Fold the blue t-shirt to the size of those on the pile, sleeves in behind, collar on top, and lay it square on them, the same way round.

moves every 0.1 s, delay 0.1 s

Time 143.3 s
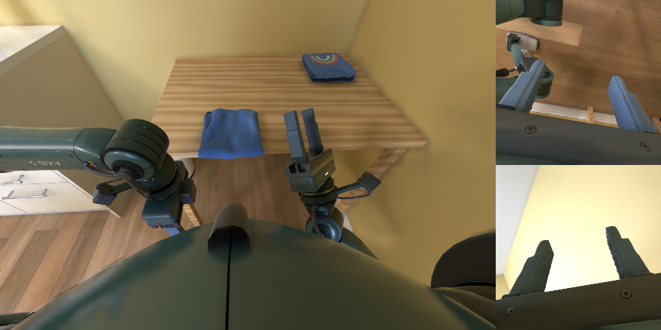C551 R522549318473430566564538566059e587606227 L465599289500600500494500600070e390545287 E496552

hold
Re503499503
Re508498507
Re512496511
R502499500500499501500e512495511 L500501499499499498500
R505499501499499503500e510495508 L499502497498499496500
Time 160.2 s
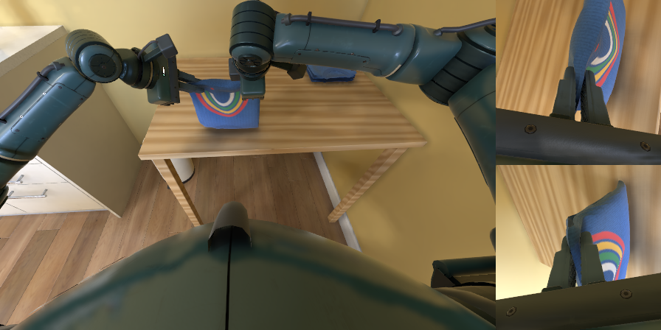C551 R504558364503574567505567426007e575526313 L470560362557560556505566425007e392559285 E496552

R504472511490499499500 L505472507490499499500
R507472511492498499500 L509471505491498500500
R512470512494496499500 L514471506493497500500
R516471513495496499500 L519471507495496499500
R521472514495496499500 L522472508495495499500
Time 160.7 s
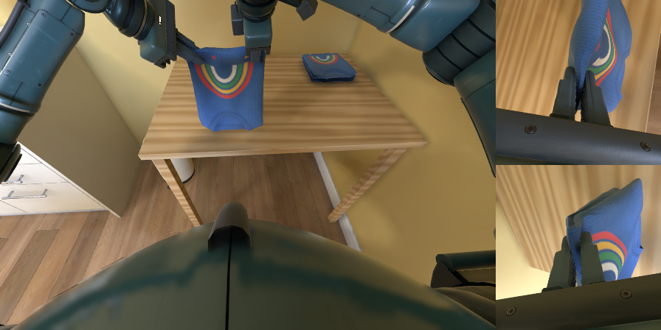C551 R507543370502584554509554416007e573519312 L475545366556568548508553416007e402547295 E496552

R523476514495496499500 L523476508495495499500
R525480514496496500500 L525480509495495499500
R525487513496495500500e510492495 L526487509496495500500
R526491512497494499500 L527491508498494500500
R528494512498493499500 L529494506499494499500
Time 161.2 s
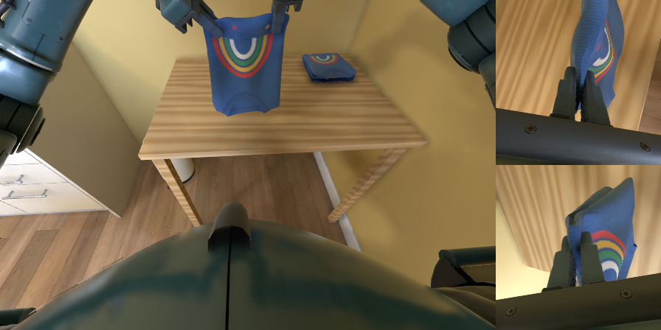C551 R520532377498588547516547413007e577514310 L487535370552571547516546413007e415538303 E496552

R530495512499493499500 L532495505499493499500
R531497512499494500500 L532496504499493500500
R530498511499494500500 L532498502499494500500
R526499509499494500500 L528499501499495499500
R521499507499496499500 L523499501499496499500
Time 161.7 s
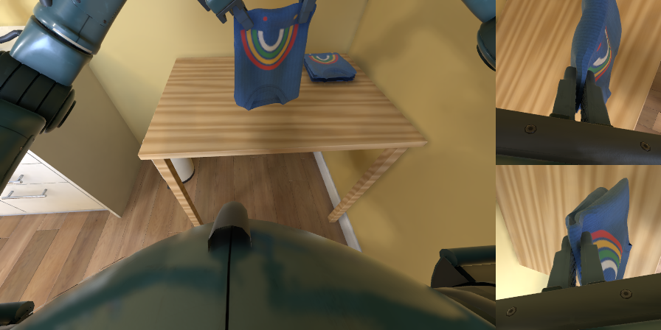C551 R535530383493589545527545415007e584515308 L504533373547571552526545415007e429533307 E496552

R514500504500497499500 L515499501499497500500
R507500502500499500500 L507499500
hold
hold
hold
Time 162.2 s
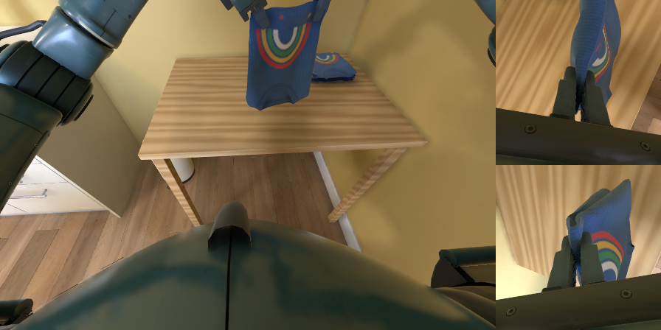C551 R540530384492589544529544415007e586516307 L509532373545572553529544415007e432532307 E496552

hold
hold
hold
hold
hold
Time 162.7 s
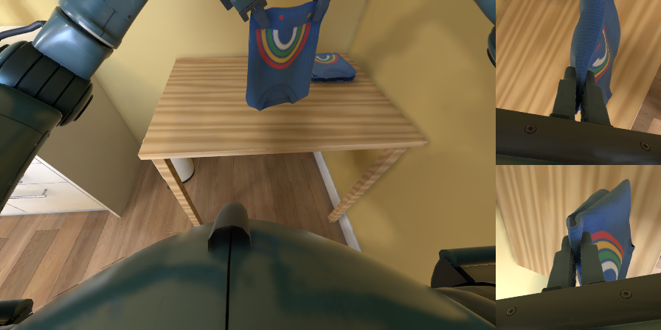C551 R540530384492589544529544415007e586516307 L509532373545572553529544415007e432532307 E496552

hold
hold
hold
R501500500499499499500 L501500500499500499500
R501500501497499499500 L501500500498500499500
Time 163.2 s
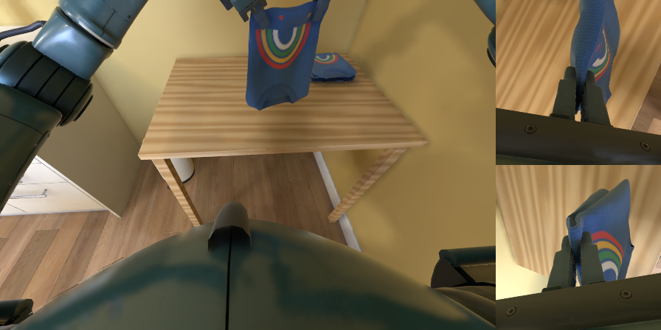C551 R540530384492590544530544415007e586516307 L509532373546572552529543415007e432532307 E496552

R502500501496500499500 L502501501497500499500
R503500501495500498500 L503500501495499498500
R504500501495500498500 L504500501494499498500
R503500502494500497500 L504500501494500498500
R504501502494500497500 L504501501494500498500
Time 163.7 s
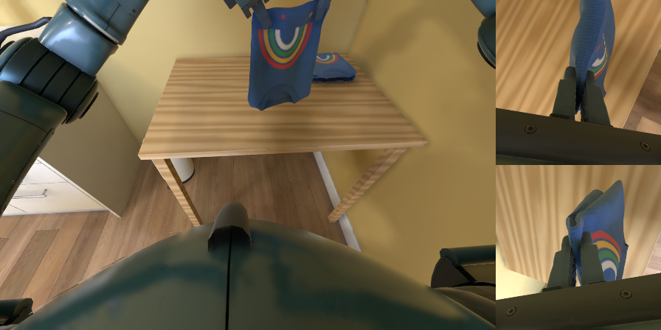C551 R542530385495593536531535412007e580514309 L511533373547575546531535412007e436531308 E496552

R503501502494500497500 L504501501494500497500
R504501502494500498500 L504500501494500498500
R503500501494500498500 L503500501495500498500
R502500500 L502500501496500498500
R501500500497500499500
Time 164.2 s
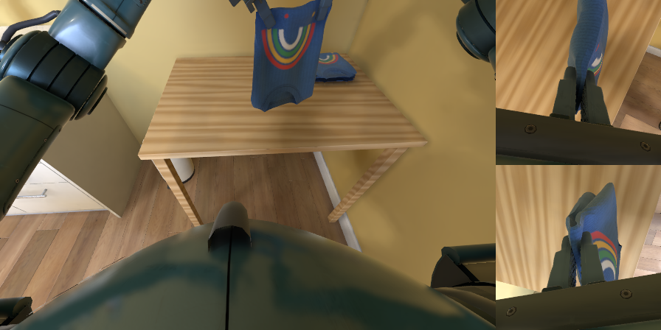C551 R543531386498596527532526409007e573511310 L512533374550577539532525409007e439530308 E496552

L501500500
hold
hold
L500500500499500500500
B504499498
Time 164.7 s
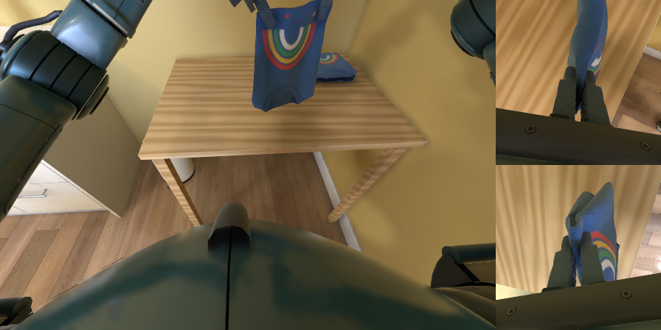C551 R543531386499597525532524408007e572511310 L513533374551577538532524408007e440529308 E496552

B512497495
B522494490
B533491486
B543488481
B551485477
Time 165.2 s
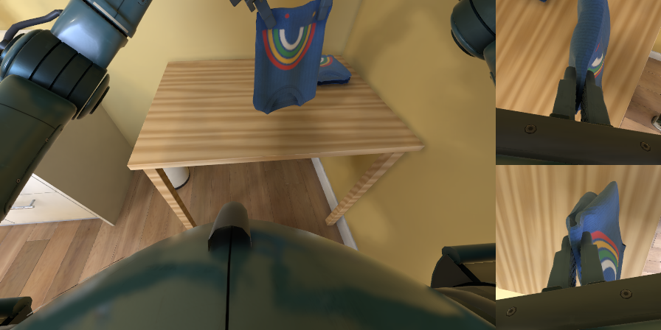C551 R543531386499597525532524408007e572511311 L513533374551577538532524408007e440529308 E496552

B557483474
B562482472
B566481470
B567480469
L501500500 B567480470
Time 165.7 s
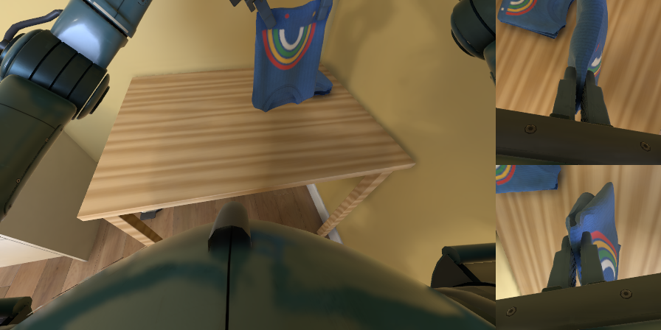C552 R543531386499597525532524408007e572511310 L513533374551577538532524408007e440529308 E496552

B565481471
B561482472
B555484475
B549485478
B541488481
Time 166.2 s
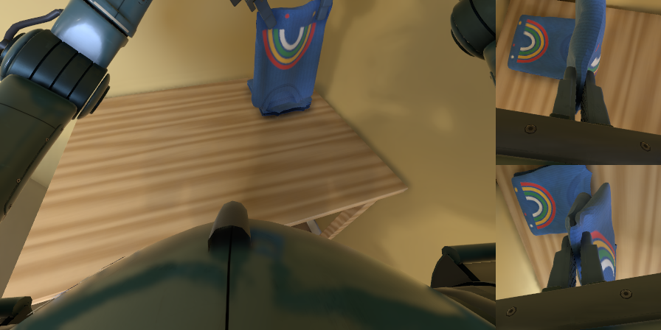C552 R543531386499597525532524408007e572511310 L513533374551577538532524408007e440529308 E496552

B531491485
B521495490
B510497496
hold
hold
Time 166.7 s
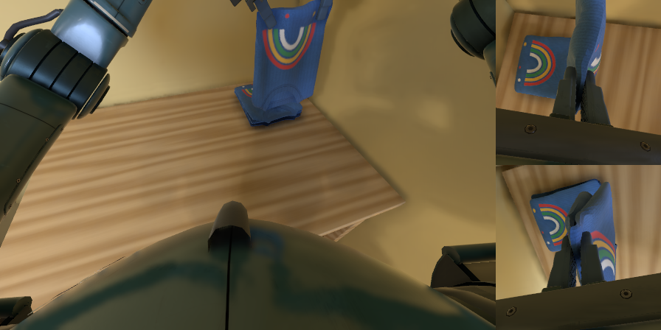C552 R543531386499597525532524408007e572511310 L513533374551577538532524408007e440529308 E496552

hold
hold
hold
hold
hold
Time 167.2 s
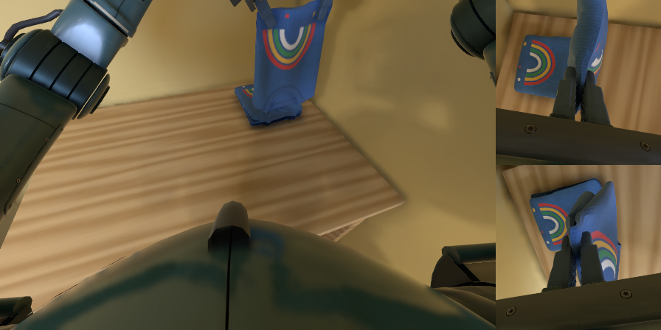C551 R543531386499597525532524408007e572511310 L513533374551577538532524408007e440529308 E496552

hold
hold
hold
hold
hold
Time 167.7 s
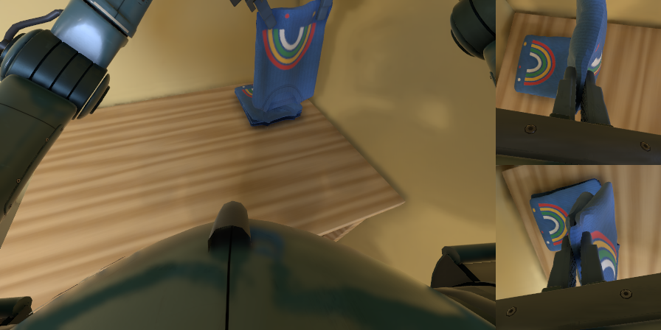C551 R543531386499597525532524408007e572511310 L513533374551577538532524408007e440529308 E496552

hold
hold
hold
hold
hold
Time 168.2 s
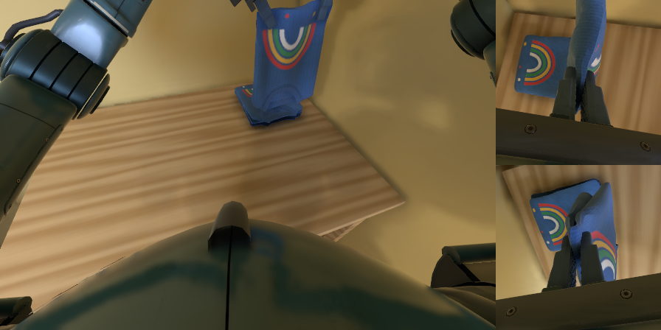C551 R543531386499597525532524408007e572511310 L513533374551577538532524408007e440529308 E496552

hold
hold
hold
R502502498 L502502499
R504506497 L504505498
R507510496499501500500 L506510497499501500500
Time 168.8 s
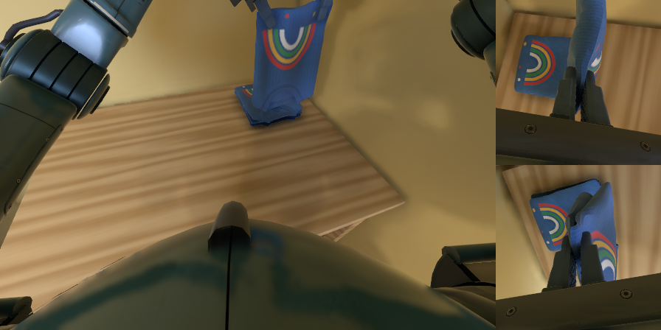C551 R544531385499597525532524408007e574512310 L513533374551577538532524408007e440530308 E496552

R508512497 L507512497
R505515499 L505515499
R503517501499500500500 L503517501499500500500
R500518503 L499518504
R498519505 L498518506
